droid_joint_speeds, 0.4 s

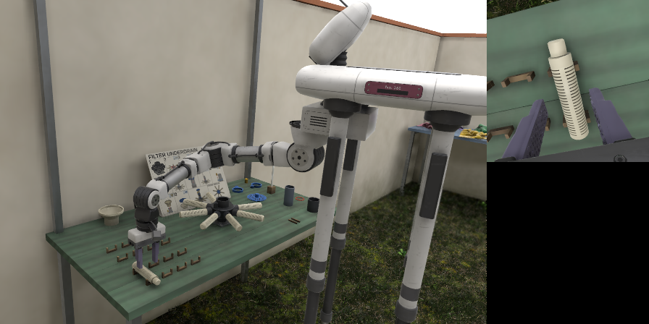R joints 5 81 -101 94 80 -80 108, 626 359 71, 0 0 -100, 29 96 0, 47. Torso joints 667. Base. Camera -104 1204 744, 42 -87 -28, -89 -45 6

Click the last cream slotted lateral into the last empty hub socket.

[0.00, -0.03, -0.02, -0.02, -0.03, 0.02, -0.01, 0.57, 0.000, 0.000, 0.000, 0.000]
